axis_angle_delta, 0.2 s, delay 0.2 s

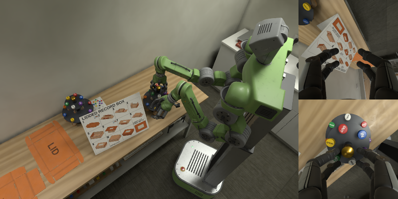R 529 -3 229, 0 0 -100, -93 -37 0, 40, tips 19 -28 146, 18 28 147, -18 28 146, -18 -28 146. L 438 238 310, 47 30 -83, -55 84 0, 46, tips 19 31 147, 18 -31 146, -18 -31 147, -18 31 146. Base. Camera 174 880 1324, 27 -55 -79, -88 -48 4

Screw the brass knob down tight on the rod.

right position: -1.0 -0.9 -0.1; rotation: 0.00 0.00 1.00 43.6; gripper: 4.0; thumb: 0.0 0.0 0.0; index: 0.0 0.0 0.0; middle: 0.0 0.0 0.0; ring: 0.0 0.0 0.0
left position: 0.0 0.0 0.0; rotation: 0.86 -0.44 -0.25 0.1; gripper: 4.6; thumb: 0.0 -0.1 0.0; index: 0.0 0.0 0.0; middle: 0.0 0.0 0.0; ring: 0.0 0.0 0.0
base: 0.0 0.0 0.0
